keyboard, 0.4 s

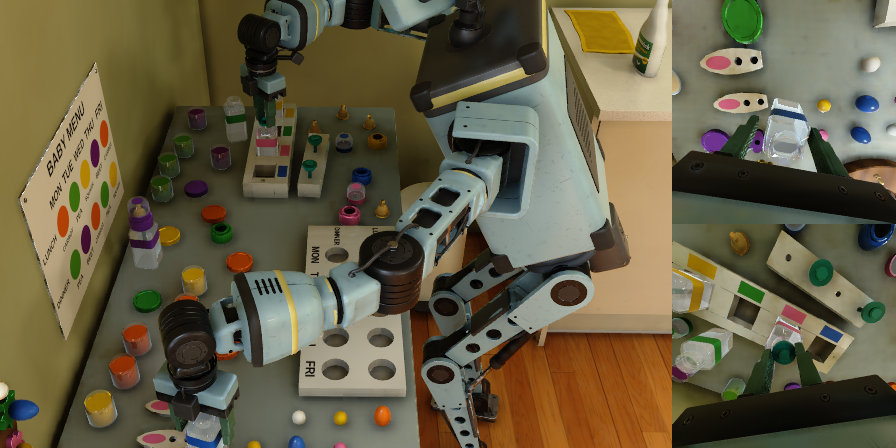R -162 922 1521, 0 100 0, 63 0 -78, 30. L -201 979 714, 1 100 -1, 95 -1 -32, 68. Base. Camera 1050, 0 63 78, 100 0 0

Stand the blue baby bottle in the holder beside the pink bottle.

R> x10 L> x32
